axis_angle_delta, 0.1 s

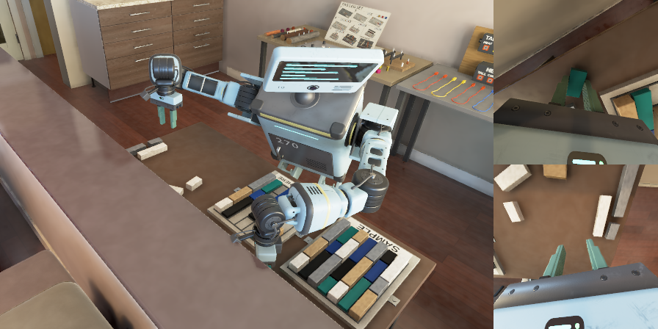R 364 -437 166, 0 1 -100, 0 -100 -1, 41. L 662 123 17, 0 0 -100, -84 -55 0, 27. Base. Camera 1289 375 842, -73 -37 -58, -49 87 6

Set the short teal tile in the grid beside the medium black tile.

right position: 0.0 0.0 0.0
left position: 0.0 0.0 0.9; gripper: 2.1
base: 0.0 0.0 0.0
